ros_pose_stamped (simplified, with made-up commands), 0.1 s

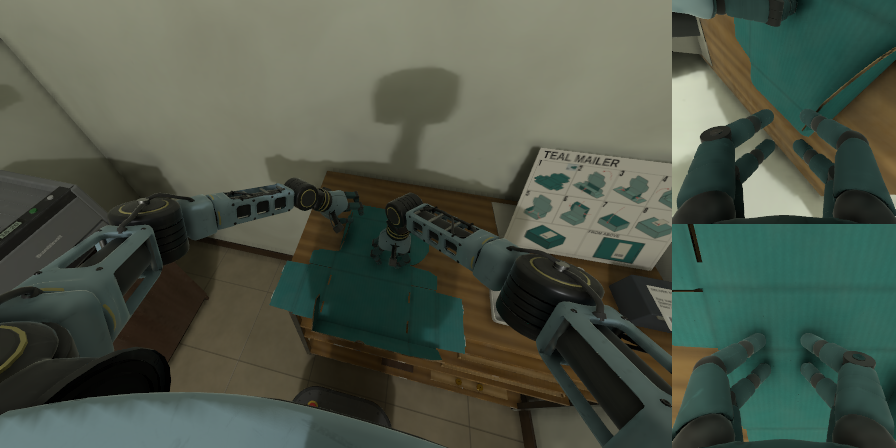R 534 -47 878, 0 0 -100, -1 100 0, 35, tips 19 -26 131, 19 25 131, -19 26 131, -19 -23 131. L 628 82 955, 48 -54 -69, -23 68 -70, 26, tips 19 24 133, 19 -18 131, -19 -18 131, -19 18 131. Base. Camera 122 19 1546, 59 14 -79, 23 -97 0
right_pose: {position: {x: 0.5336, y: -0.0473, z: 0.8777}, orientation: {x: -0.004, y: 1.000, z: 0.002, w: 0.002}}
right_gripper: {position: 0.0346}
right_thumb: {thumb_x: 0.0188, thumb_y: -0.0260, thumb_z: 0.1311}
right_index: {index_x: 0.0186, index_y: 0.0249, index_z: 0.1312}
right_middle: {middle_x: -0.0186, middle_y: 0.0264, middle_z: 0.1314}
right_ring: {ring_x: -0.0186, ring_y: -0.0228, ring_z: 0.1310}
left_pose: {position: {x: 0.6276, y: 0.0820, z: 0.9545}, orientation: {x: -0.204, y: 0.895, z: -0.346, w: 0.192}}
left_gripper: {position: 0.0258}
left_thumb: {thumb_x: 0.0187, thumb_y: 0.0238, thumb_z: 0.1327}
left_index: {index_x: 0.0186, index_y: -0.0182, index_z: 0.1309}
left_middle: {middle_x: -0.0186, middle_y: -0.0176, middle_z: 0.1307}
left_ring: {ring_x: -0.0186, ring_y: 0.0179, ring_z: 0.1309}
base: {forward: 0.0000, left: 0.0000, turn_left: 0.000}

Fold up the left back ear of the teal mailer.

right_pose: {position: {x: 0.5328, y: -0.0498, z: 0.8649}, orientation: {x: -0.002, y: 1.000, z: 0.000, w: 0.001}}
right_gripper: {position: 0.0421}
right_thumb: {thumb_x: 0.0195, thumb_y: -0.0299, thumb_z: 0.1326}
right_index: {index_x: 0.0186, index_y: 0.0281, index_z: 0.1323}
right_middle: {middle_x: -0.0186, middle_y: 0.0255, middle_z: 0.1314}
right_ring: {ring_x: -0.0186, ring_y: -0.0257, ring_z: 0.1319}
left_pose: {position: {x: 0.5908, y: 0.1226, z: 0.9592}, orientation: {x: -0.198, y: 0.913, z: -0.322, w: 0.153}}
left_gripper: {position: 0.0214}
left_thumb: {thumb_x: 0.0187, thumb_y: 0.0188, thumb_z: 0.1308}
left_index: {index_x: 0.0186, index_y: -0.0187, index_z: 0.1309}
left_ring: {ring_x: -0.0186, ring_y: 0.0180, ring_z: 0.1307}
base: {forward: 0.0000, left: 0.0001, turn_left: 0.000}
